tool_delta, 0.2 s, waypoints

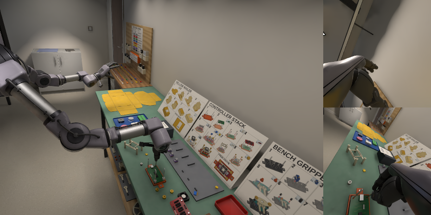R 21 652 747, -2 100 2, 8 -2 100, 3, tips 15 36 124, 21 55 125, 5 53 125, -12 43 56, -28 40 51. L -343 438 1495, 62 23 75, -35 94 0, 96, tips 15 12 123, 26 -105 124, 5 -106 125, -16 -106 122, -40 -102 103. Base. Camera 727, 3 44 90, 100 -7 0

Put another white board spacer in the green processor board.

R500500521500500500497t501509497i499494498m500497499r500500500l500500500 L500500500t500500500i500500500m500500500 B500500500
